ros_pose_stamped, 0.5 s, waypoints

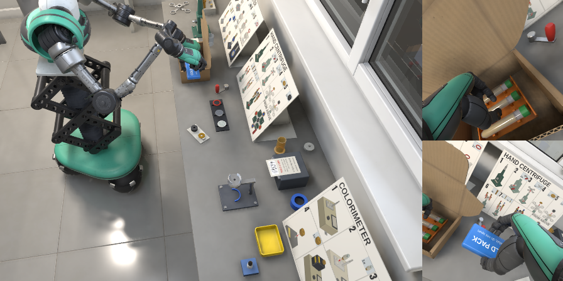R 563 -242 941, 0 17 -99, 100 0 0, 51, tips 15 14 124, 24 80 126, 6 80 126, -10 43 56, -22 41 51. L 592 -31 800, 1 0 -100, -100 -1 -1, 8, tips 16 -30 123, 16 -60 125, 7 -45 63, -10 -43 56, -22 -42 50. Base. Camera 462 -1426 1933, 9 61 -78, 99 -16 -1
right_pose: {position: {x: 0.5626, y: -0.2423, z: 0.9412}, orientation: {x: -0.706, y: -0.703, z: -0.059, w: 0.059}}
right_gripper: {position: 0.0510}
right_thumb: {thumb_x: 0.0153, thumb_y: 0.0142, thumb_z: 0.1242}
right_index: {index_x: 0.0236, index_y: 0.0803, index_z: 0.1256}
right_middle: {middle_x: 0.0060, middle_y: 0.0802, middle_z: 0.1260}
right_ring: {ring_x: -0.0099, ring_y: 0.0429, ring_z: 0.0559}
right_little: {little_x: -0.0218, little_y: 0.0414, little_z: 0.0512}
left_pose: {position: {x: 0.5924, y: -0.0306, z: 0.8005}, orientation: {x: -0.709, y: 0.705, z: -0.004, w: 0.003}}
left_gripper: {position: 0.0076}
left_thumb: {thumb_x: 0.0162, thumb_y: -0.0298, thumb_z: 0.1235}
left_index: {index_x: 0.0158, index_y: -0.0601, index_z: 0.1247}
left_middle: {middle_x: 0.0068, middle_y: -0.0448, middle_z: 0.0625}
left_ring: {ring_x: -0.0103, ring_y: -0.0430, ring_z: 0.0555}
left_little: {little_x: -0.0220, little_y: -0.0415, little_z: 0.0505}
base: {forward: 0.0000, left: 0.0000, turn_left: 0.000}

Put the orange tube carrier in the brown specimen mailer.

right_pose: {position: {x: 0.5625, y: -0.2422, z: 0.9416}, orientation: {x: -0.706, y: -0.703, z: -0.059, w: 0.059}}
right_gripper: {position: 0.0361}
right_thumb: {thumb_x: 0.0158, thumb_y: 0.0313, thumb_z: 0.1213}
right_index: {index_x: 0.0228, index_y: 0.0724, index_z: 0.1248}
right_middle: {middle_x: 0.0056, middle_y: 0.0710, middle_z: 0.1243}
right_ring: {ring_x: -0.0100, ring_y: 0.0432, ring_z: 0.0558}
right_little: {little_x: -0.0211, little_y: 0.0406, little_z: 0.0519}
left_pose: {position: {x: 0.5844, y: -0.0263, z: 0.9087}, orientation: {x: -0.709, y: 0.705, z: -0.009, w: -0.002}}
left_gripper: {position: 0.0087}
left_thumb: {thumb_x: 0.0152, thumb_y: -0.0297, thumb_z: 0.1239}
left_index: {index_x: 0.0147, index_y: -0.0636, index_z: 0.1257}
left_middle: {middle_x: 0.0068, middle_y: -0.0439, middle_z: 0.0691}
left_ring: {ring_x: -0.0102, ring_y: -0.0407, ring_z: 0.0615}
left_little: {little_x: -0.0211, little_y: -0.0393, little_z: 0.0566}
